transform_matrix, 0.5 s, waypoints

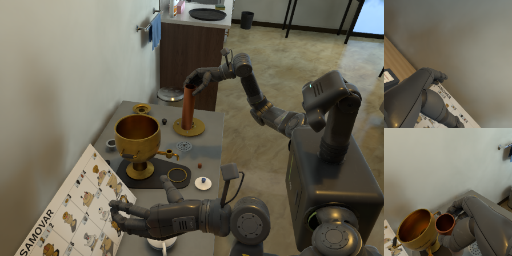R 474 -380 367, 55 56 -61, 71 -70 0, 40, tips 15 18 124, 21 72 126, 3 73 126, -13 68 121, -28 85 109. L 491 241 465, 73 -64 -24, -66 -75 -1, 96, tips 15 12 123, 21 -106 124, 4 -106 125, -13 -107 122, -28 -104 102. Base. Camera 362 611 921, 8 -80 -60, -99 -14 6
right matrix: 0.431 0.714 0.552 0.474 0.438 -0.700 0.564 -0.380 0.789 -0.001 -0.615 0.367; gripper: 0.040; thumb: 0.015 0.018 0.124; index: 0.021 0.072 0.126; middle: 0.003 0.073 0.126; ring: -0.013 0.068 0.121; little: -0.028 0.085 0.109
left matrix: 0.175 -0.656 0.734 0.491 -0.161 -0.755 -0.636 0.241 0.971 -0.007 -0.238 0.465; gripper: 0.096; thumb: 0.015 0.012 0.123; index: 0.021 -0.106 0.124; middle: 0.004 -0.106 0.125; ring: -0.013 -0.107 0.122; little: -0.028 -0.104 0.102
base: 0.000 0.000 0.000

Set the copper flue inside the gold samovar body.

right matrix: 0.492 0.582 0.647 0.610 0.353 -0.813 0.463 -0.308 0.796 0.001 -0.606 0.465; gripper: 0.025; thumb: 0.016 0.052 0.114; index: 0.020 0.053 0.121; middle: 0.004 0.061 0.122; ring: -0.012 0.063 0.121; little: -0.027 0.085 0.109
left matrix: 0.176 -0.657 0.733 0.492 -0.162 -0.754 -0.636 0.242 0.971 -0.007 -0.239 0.465
